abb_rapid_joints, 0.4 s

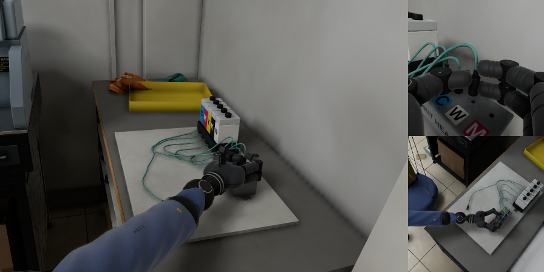R joints 55 23 -85 75 18 -6 150, 1037 129 103, 76 65 -7, 65 -75 4, 6, tips 0 -16 158, 15 10 160, -15 13 160. Torso joints 811. Base. Camera 599 -710 620, 31 85 -44, 95 -31 7
MoveAbsJ [55.2,22.9,-85.0,74.7,17.6,-6.2,149.8], vmax, fine, tool0;
g_MoveTo 5.5;
Set_thumb [0.0,-16.3,157.9];
Set_index [15.2,10.2,160.1];
Set_middle [-15.2,13.2,160.1];
Set_torso [810.9];
Set_base [0.0,0.0,0.0];

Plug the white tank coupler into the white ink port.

MoveAbsJ [54.5,22.3,-85.3,73.7,20.3,-5.6,147.3], vmax, fine, tool0;
g_MoveTo 0.0;
Set_thumb [0.0,-11.8,155.3];
Set_index [15.2,7.2,158.1];
Set_middle [-15.2,8.2,157.6];
